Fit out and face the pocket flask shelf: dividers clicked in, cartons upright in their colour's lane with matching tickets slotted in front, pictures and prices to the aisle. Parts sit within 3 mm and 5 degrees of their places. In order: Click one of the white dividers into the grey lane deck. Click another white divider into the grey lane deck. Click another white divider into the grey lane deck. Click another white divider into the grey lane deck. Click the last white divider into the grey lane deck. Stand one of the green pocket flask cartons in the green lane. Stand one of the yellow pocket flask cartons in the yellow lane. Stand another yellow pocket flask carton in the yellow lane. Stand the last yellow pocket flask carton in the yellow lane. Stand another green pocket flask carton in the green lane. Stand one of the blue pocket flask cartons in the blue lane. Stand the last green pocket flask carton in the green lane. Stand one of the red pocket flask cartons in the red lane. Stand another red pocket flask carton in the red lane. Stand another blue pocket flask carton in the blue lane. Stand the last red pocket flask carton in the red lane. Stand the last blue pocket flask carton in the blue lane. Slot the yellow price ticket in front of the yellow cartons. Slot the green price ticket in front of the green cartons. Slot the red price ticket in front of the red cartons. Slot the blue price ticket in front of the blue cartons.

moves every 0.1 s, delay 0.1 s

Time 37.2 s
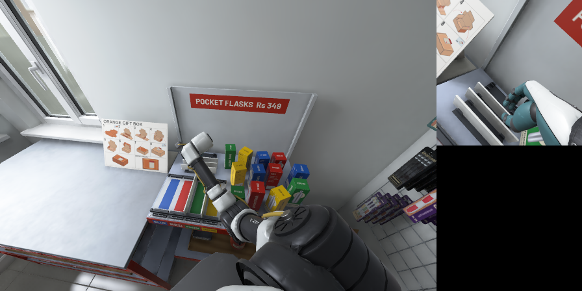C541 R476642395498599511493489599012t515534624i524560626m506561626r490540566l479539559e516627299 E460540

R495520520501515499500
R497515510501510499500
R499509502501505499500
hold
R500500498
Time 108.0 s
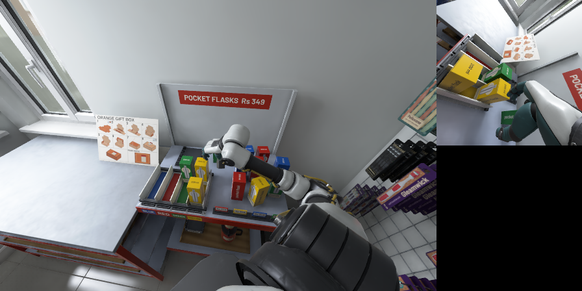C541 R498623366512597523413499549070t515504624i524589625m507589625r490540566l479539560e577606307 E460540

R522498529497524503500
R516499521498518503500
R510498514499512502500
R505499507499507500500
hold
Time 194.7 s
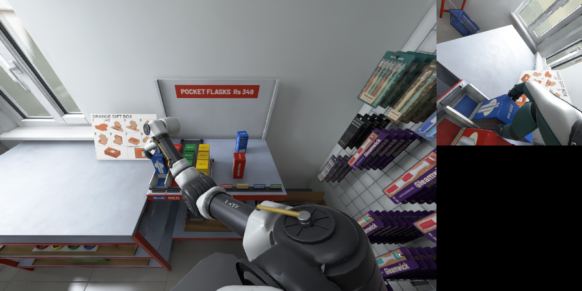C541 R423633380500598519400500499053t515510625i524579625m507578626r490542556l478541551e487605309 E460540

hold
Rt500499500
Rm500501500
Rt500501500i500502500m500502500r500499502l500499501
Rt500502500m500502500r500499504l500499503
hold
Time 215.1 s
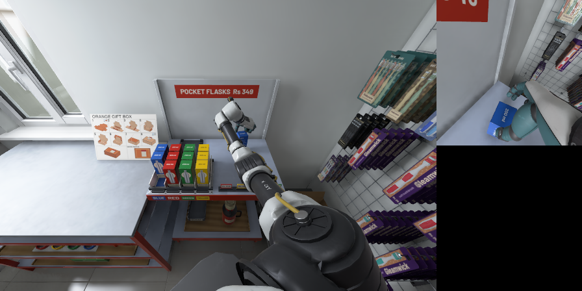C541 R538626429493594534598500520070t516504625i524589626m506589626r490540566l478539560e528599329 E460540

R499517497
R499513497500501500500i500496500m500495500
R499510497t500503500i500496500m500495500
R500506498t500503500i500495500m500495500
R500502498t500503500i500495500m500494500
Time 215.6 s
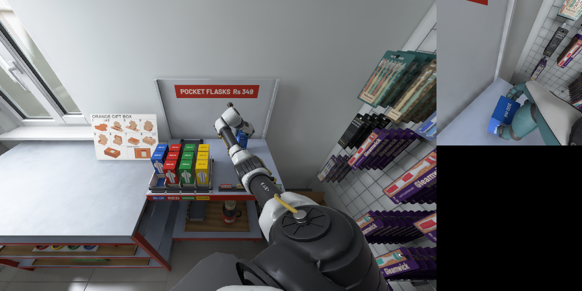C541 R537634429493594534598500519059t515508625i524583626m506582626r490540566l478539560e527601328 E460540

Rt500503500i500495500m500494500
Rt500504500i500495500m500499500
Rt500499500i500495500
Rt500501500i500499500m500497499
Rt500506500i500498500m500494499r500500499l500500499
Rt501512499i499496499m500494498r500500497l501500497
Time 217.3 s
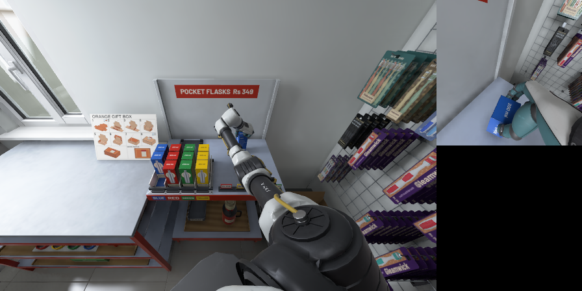C541 R537634428493594533598500520051t515511625i524577625m506577626r490541558l479540552e528602327 E460540

R483463497500483500500
R471455495500476500500r499501499l500501499
R461455493500471500500
R455458491500469500500
R451460490501468500500
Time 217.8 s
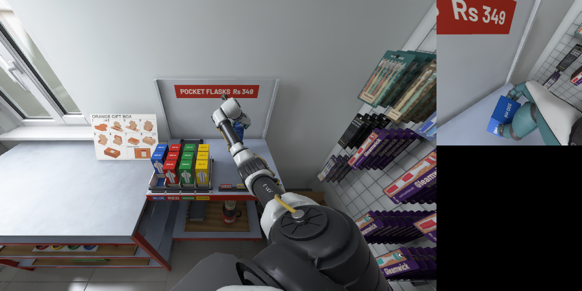C541 R527617427484594529587500549051t515511625i524577625m507577626r490542556l478542551e530603327 E460540

R450462488501468500500
R450465487500468500500
R449468485500468501500
R449470483500467501500
R449473481500467500500
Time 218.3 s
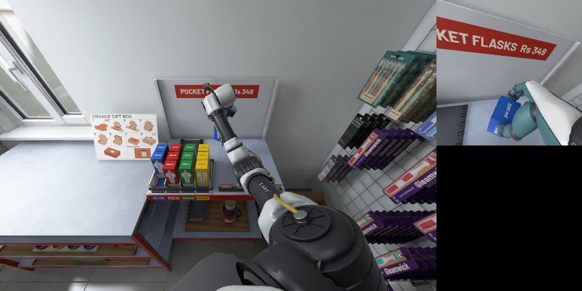C541 R504601422472594518553499585051t515511625i524577625m507577626r490542556l478542551e525601328 E460540

R450475479500467500500
R450478477500467500500
R450481475500466501500
R450486472500466501500
R451490470500466501500
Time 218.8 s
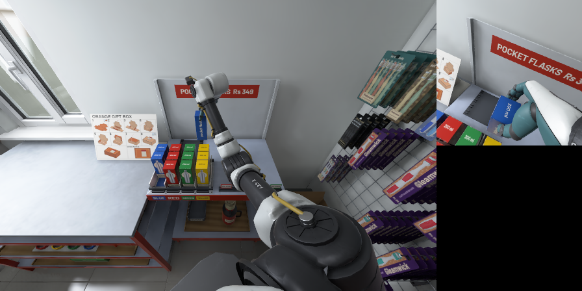C541 R476589410467594498492500600051t515511625i524577625m507577626r490542556l478542551e516596329 E460540

R452493468500466500500
R453495466500466500500
R454497465499467500500
R455498463499466500500
R456498460500466500500
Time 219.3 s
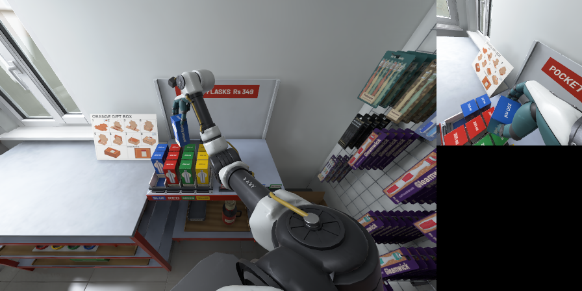C541 R452587394474594479438500578051t515511625i524577625m507577626r490542556l478542551e504592328 E460540

R457497458500466501500
R459497457500467501500t502512499r500501499
R462497457500468500500
R467498460500471500500
R473498466499475500500
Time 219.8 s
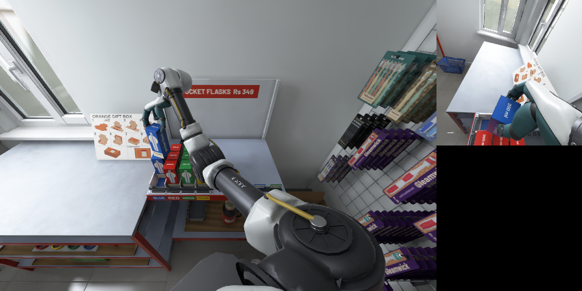C541 R432587374490594468405500530051t516511625i524577625m507577625r490543556l478542551e490585324 E460540

R482504476499481500500
R491514486500488500500
R497531493500494500500
R499547497
R500554498500499500500
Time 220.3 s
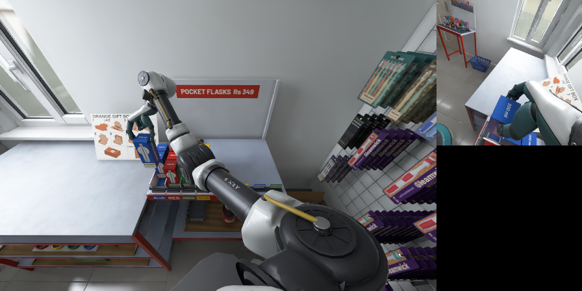C541 R424594363500594466400500501051t516511625i524577625m507576625r490543556l478542551e484583321 E460540

R500550498
R500538498t500513499
R500525498
R500512498
R500503498
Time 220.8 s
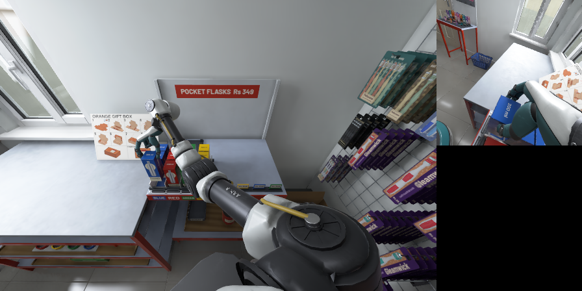C541 R424616363500594465400500500051t515511625i524577625m507577625r490543556l478542551e487594317 E460540

hold
hold
R499504501501500500500
R498511504
R498519505501499499500
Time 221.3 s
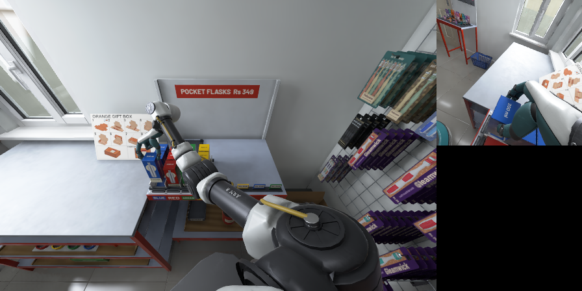C541 R423618363500594466400500500051t515511625i524577625m507577625r490543556l478542551e487595317 E460540

R499522505502499499500
R499522502
R499518500
R500514498
R500511498
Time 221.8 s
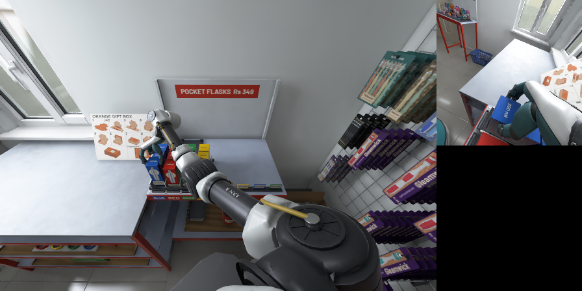C541 R423629366501595467400501499051t515511625i524577625m507577625r490543556l478542551e487594317 E460540

R500507498
R500503498t500509499i500496500m500495499
Rt500503500i500499500m500498500
Rt500499500i500501500m500501500
Rt500497500i500503500m500503500
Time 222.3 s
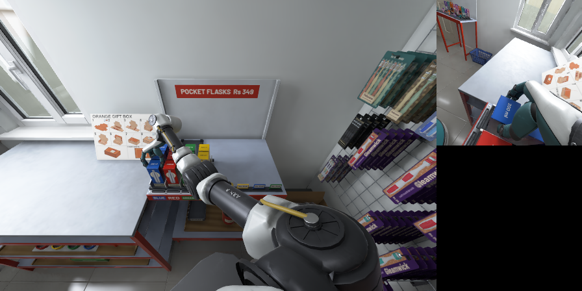C541 R423633366501595468400501499052t515510625i524577625m507577626r490543556l478542551e487595316 E460540

Rt500497500i500504500m500504500
hold
Rt500501500i500503500m500504500r500499501l500499501
Rt500503500i500503500r500499502
Rr500500505l500499504
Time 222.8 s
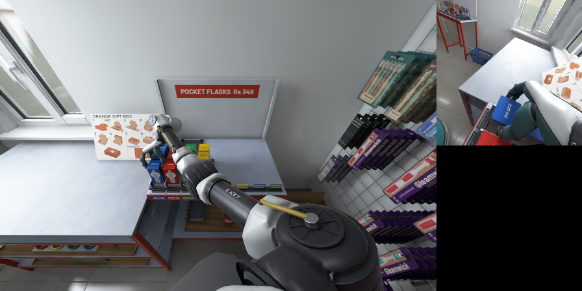C541 R423634366501595468400501499059t515507625i524581625m507581626r490542556l478541551e487595316 E460540

Rt500503500r500499504
hold
Rt500502500r500500502l501500502
R500495498r500500502
R500488498502500500500r500500502
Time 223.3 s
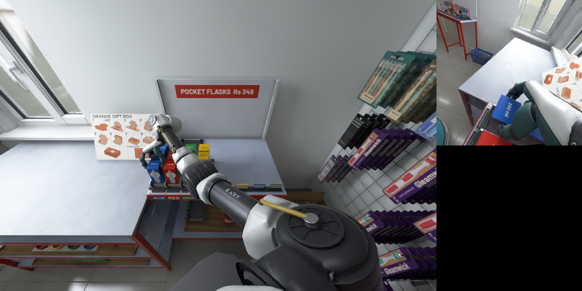C541 R423634366501595468400501499059t515509625i524583625m507583626r490541561l478540555e487595316 E460540

R504479499505499500500l500500501
R512469502509499501500r500499501l500499501
R526465506512498501500t500494500i500506500m500506500r500500502l501499502
R542468512515498500500r500500502l501499502
R553477516516498500500r500500502
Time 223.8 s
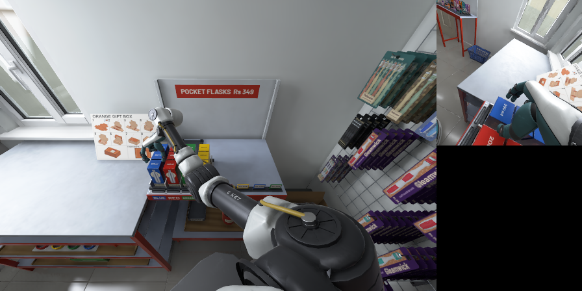C541 R428623368501598479400500497060t515509625i524585625m507585626r490541564l478539557e490599316 E460540

R559487519516498500500l500500501
R559495519515498501500l500500501
R557498518514498501500
R550498515511498500500
R541498513509498500500
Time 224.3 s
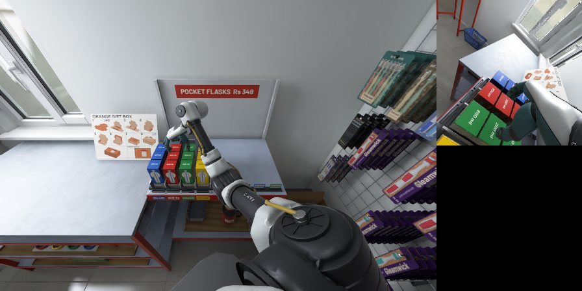C541 R456617378500600506400500494070t515504625i524589625m507589626r490541565l479539559e511609319 E460540

R530498509506499500500
R519499506504500500500
R510498502
hold
R501498499
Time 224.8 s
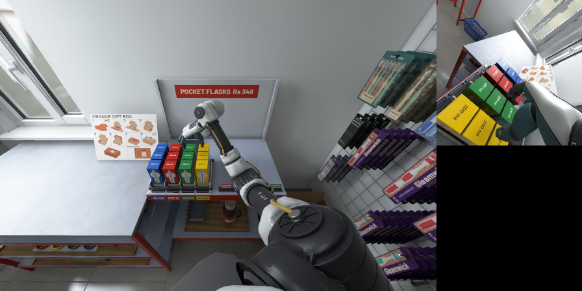C541 R469617384499599516400501493070t515504625i524589625m507589626r490541565l479539559e526610321 E460540

hold
hold
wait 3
R499499499
hold
hold
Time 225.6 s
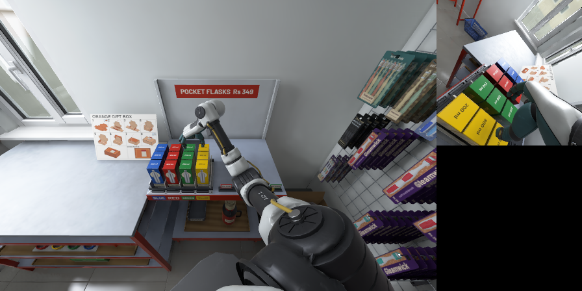C541 R470617384500599516400501493070t515504625i524589625m507589626r490541565l479539559e526610321 E460540

hold
B498502499
B492509495
B484518489
B477527484
B472533480
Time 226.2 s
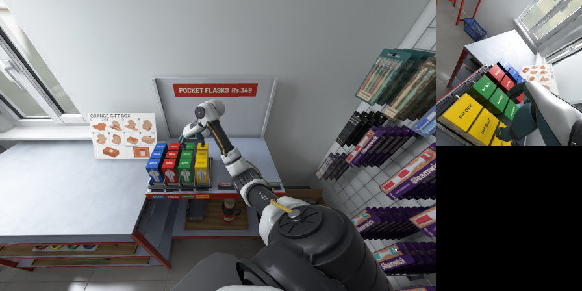C542 R470618383500599515400501493070t515504625i524589625m507589626r490541565l479539559e526610317 E460540

B468538478
B466540477
B467538478
B471534480
B476528483
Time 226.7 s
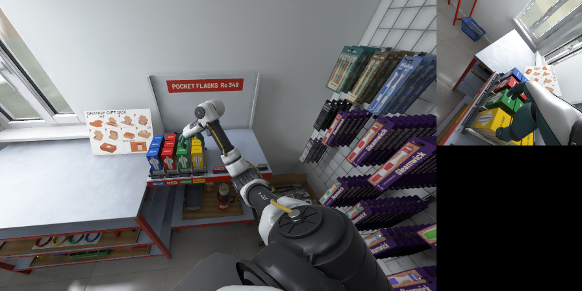C541 R470617384500599516400501493070t515504625i524589625m507589626r490541565l479539559e526610322 E460540

B483520488
B491511494
hold
hold
hold
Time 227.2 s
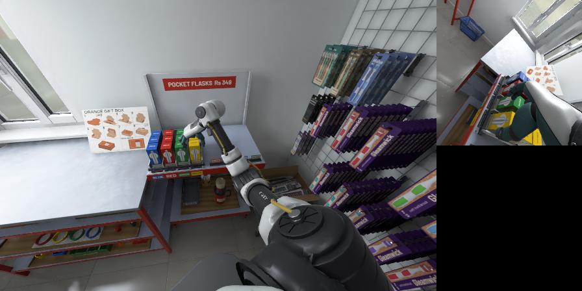C541 R470617385499599516400501493070t515504625i524589625m507589626r490541565l479539559e527610324 E460540

hold
hold
hold
hold
hold
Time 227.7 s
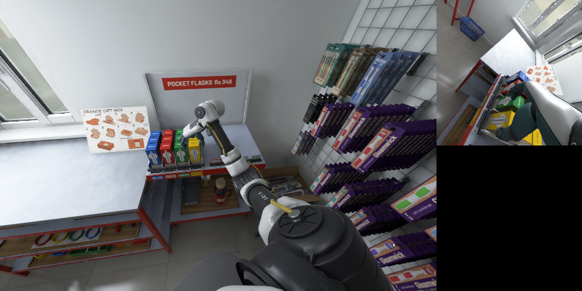C541 R470617384500599516400501493070t515504625i524589625m507589626r490541565l479539559e526610321 E460540

hold
hold
hold
R507502500502500500500
R516509503504499500500
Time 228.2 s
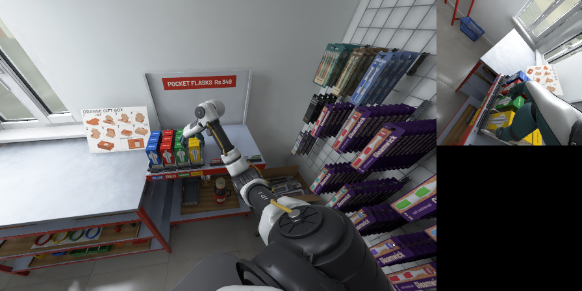C541 R470617384500599516400501493070t515504625i524589625m507589626r490541565l479539559e526610321 E460540

R531520509508499501500
R544528514512498502500
R555535516516498502500
R559536517517497502500
R559538517518497502500
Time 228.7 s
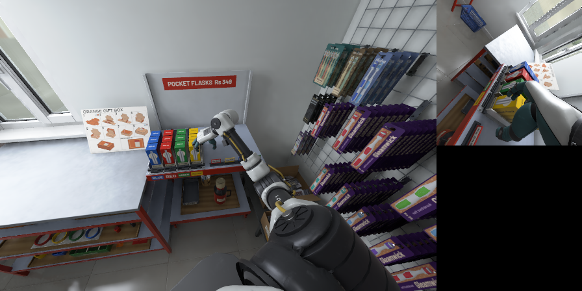C541 R486629390497595531400500491070t515504625i524589625m507589626r490541565l479539559e550611317 E460540

R556536517518498502500
R549532515516498502500
R540525513513498502500
R527517510509499501500
R517510506505500501500
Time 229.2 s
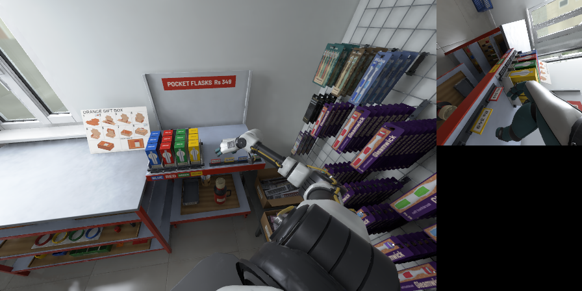C541 R512646400492583556401500486070t515504625i524589625m507589626r490541565l479539559e579599310 E460540

R507504502
R502501500501500500500
hold
hold
hold
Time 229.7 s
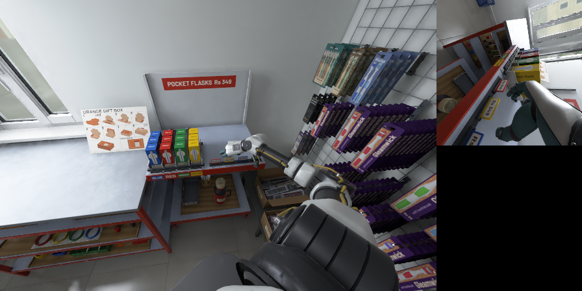C541 R517649402492580560401500486070t515504625i524589625m507589626r490541566l479539559e582597309 E460540

hold
hold
R498498499
hold
R498498499
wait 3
Ri499501500m499499500
Rt500496500i498505501m499488497
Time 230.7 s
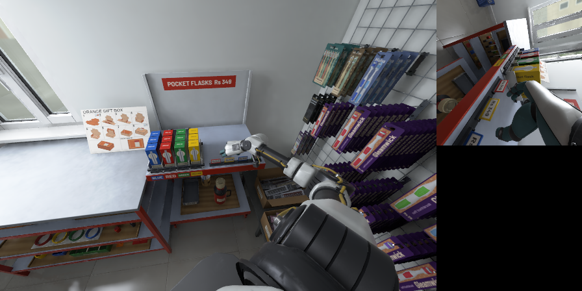C541 R517649402492580559401500486070t515504625i524589625m507589626r490541566l479539559e582598309 E460540

Rt500491500i495511500m498465480
Rt500487499i494513499m499460462
Rt500488499i494510498m501472459
hold
Rm501497490
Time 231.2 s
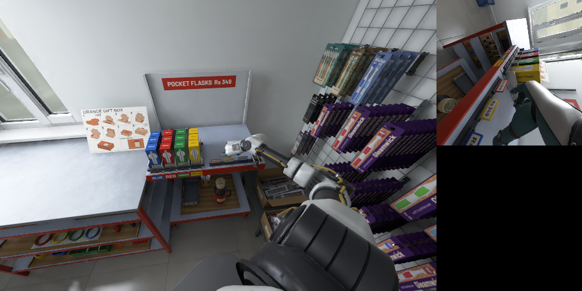C541 R517649402492580559401500486071t515489623i517605624m505545583r490541566l479539559e582598309 E460540

Ri499500500m500499494
hold
R499500499t500515502i500489502m500500497
R499503499i500489502
R499506499i500487500
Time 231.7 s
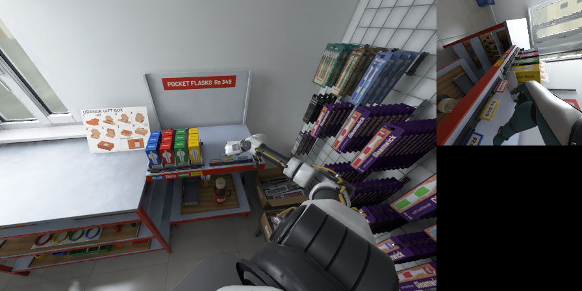C541 R517649402492580559401500486061t515495624i515598626m506543575r490541566l479539559e582598309 E460540

R499507499i500496500
R499506499t500498499i500496500
Rt500501499
Rt500502500i500495500m500500499
Ri499500500
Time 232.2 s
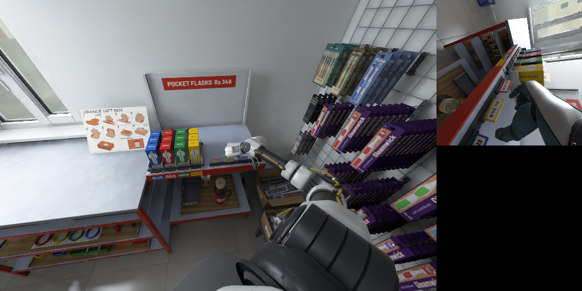C541 R517652402492580560401500486047t515504625i515588626m506543574r490541565l479539559e580600308 E460540

Rt500503500i500497500
R499500499t499500500i500502500
R499506499
R500513499t500503500i500496500m500500501
R500515499t500503500i500497500
R499513499t500503500i500497500
R499509499t500503500i500496500
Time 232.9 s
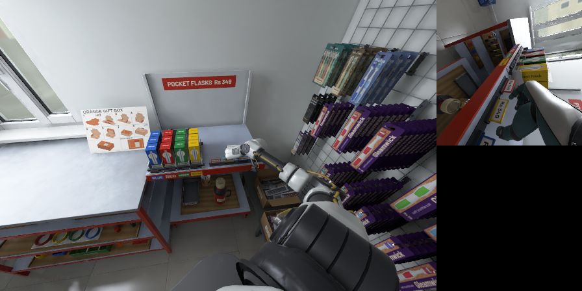C541 R517657402492580559401500486042t515507625i515585626m506543574r490541566l479539559e578604307 E460540

R499506498
Rt500503500i500496500
Rt500503500i500496500
Rt500503500i500495500
Rt500501500i500497500m500500499
Rt500505499i500495499m500500497r500500498l500500498
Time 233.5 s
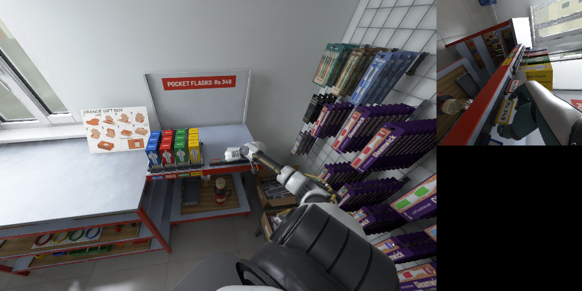C541 R517660402492580560401500486037t515510625i515581626m506543575r490541566l479539559e576606307 E460540

Rr500500497l501500497
Rt501507500i501494500m500500497
R499494499i501494500m500500497r500500497l501501497
R499486499m500500497r500500497
R498472499m500500497
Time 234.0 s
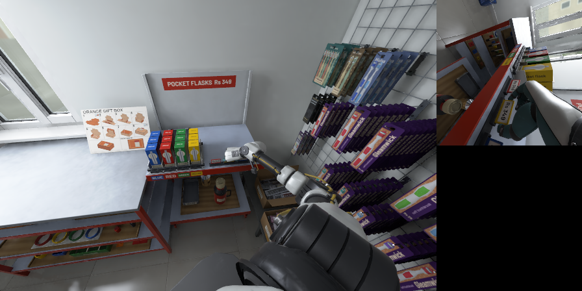C541 R517660402492580559401500486036t515511624i515580626m506544570r490541562l479539556e576606307 E460540

R494457497m500500497r500501498l500501499
R483448493
R466449487
R450460483
R439477482
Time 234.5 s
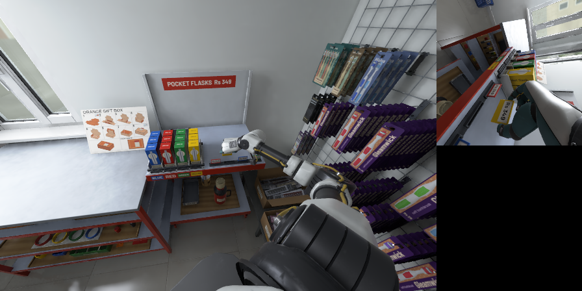C541 R510641399492580559401500486036t515511625i515580626m506544567r490542559l479541554e581596310 E460540

R434491484
R431499485
R436508488
R442522490
R455533493
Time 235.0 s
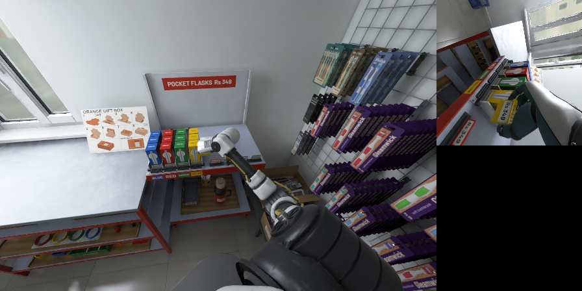C541 R479636392492580559401500486036t515511625i515580626m506544566r490542559l479541554e549621307 E460540

R475537495
R491534497
R499525498
R500514498
R500505498
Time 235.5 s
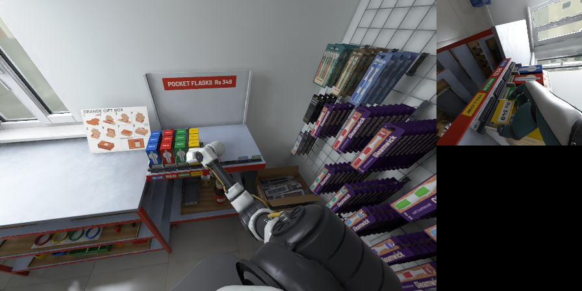C541 R467653390492580559401500486036t515511625i515580626m506544566r490542559l479541554e533628300 E460540

hold
hold
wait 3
R500498499
hold
R500498499t499506499m500501500
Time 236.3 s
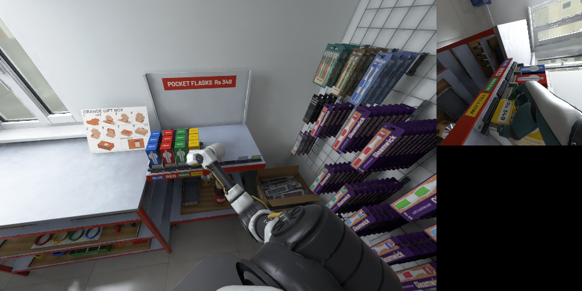C541 R467655390492580559401500486036t515511625i515580626m506544566r490542559l479541554e532628299 E460540

hold
hold
R498501499501500495500
R497504500501499492500
R496505499501499493500
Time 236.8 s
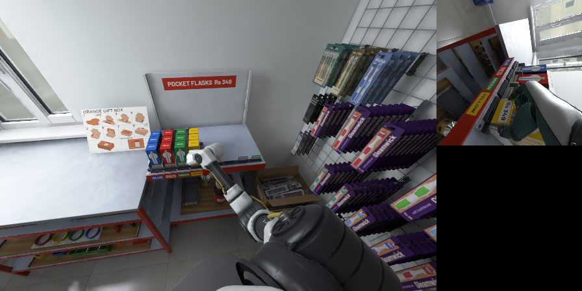C541 R467655390495580560401504486036t514511624i515580626m506544566r490542559l479541554e531628299 E460540

R498503499
R499502499
R499501499500500501500
R500502498499500504500
R502502498499500506500
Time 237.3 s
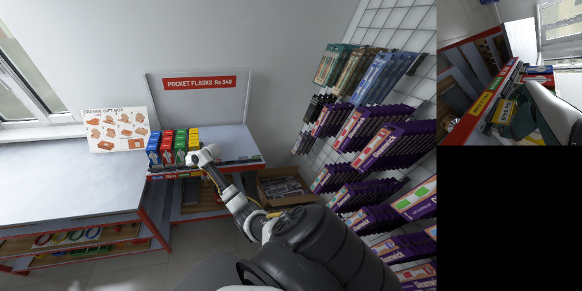C541 R466658391497580560401507485036t514511624i515580626m506544566r490542559l479541554e528629299 E460540

R502501499t501506500
R501499499500500502500
hold
hold
hold
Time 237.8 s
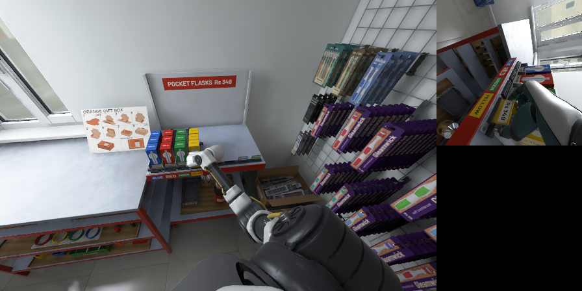C541 R467659390493580559401502485036t515511624i515580626m506544566r490542559l479541554e531629299 E460540

R500500499499501501500
R501502499498501502500
R501503499
R500502499500500501500t501505500i500495499
R499501499t500502500i500498500
Rt500499500i500501500
